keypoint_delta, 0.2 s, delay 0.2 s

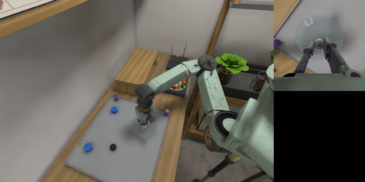R 22 698 435, 0 100 0, -88 0 -47, 27. Base. Camera 762, -2 71 70, 100 3 0

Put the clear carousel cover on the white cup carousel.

R535416549476500486524500512
